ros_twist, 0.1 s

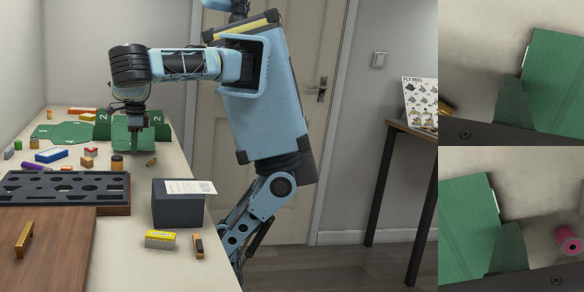R 596 -278 21, 0 1 -100, 41 -91 -1, 0. L 371 219 21, 0 0 -100, 42 -91 0, 0. Base. Camera -107 1436 434, 15 -95 -28, -98 -18 9

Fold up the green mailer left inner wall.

right_twist: {linear: {x: -0.013, y: 0.037, z: 0.063}, angular: {x: 0.00, y: 0.00, z: 0.00}}
right_gripper: {position: 0.000}
left_twist: {linear: {x: 0.017, y: -0.034, z: 0.069}, angular: {x: 0.00, y: 0.00, z: 0.00}}
left_gripper: {position: 0.000}
cmd_vel: {linear: {x: 0.000, y: 0.000}, angular: {z: 0.00}}
